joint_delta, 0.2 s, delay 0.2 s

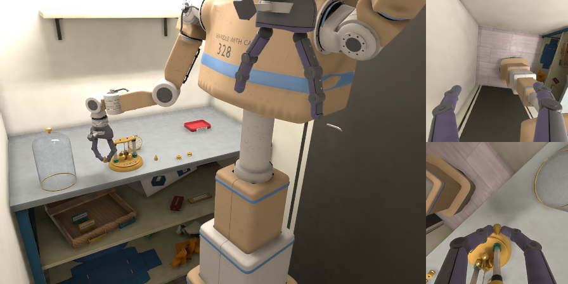R joints 13 10 42 67 11 -84 0, 290 -537 882, -1 1 -100, 59 -81 -1, 11, tips 0 -14 146, 0 14 147. L joints 149 37 -123 110 -84 44 -119, 332 308 1368, 0 0 -100, 0 -100 0, 126, tips 0 75 146, 0 -74 147. Torso joints 733. Base. Camera 706 600 1507, -59 -68 -43, -76 64 4

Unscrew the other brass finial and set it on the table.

R557523532278503676553489t500513494i500482492 L501501500501500500501500 B500500500
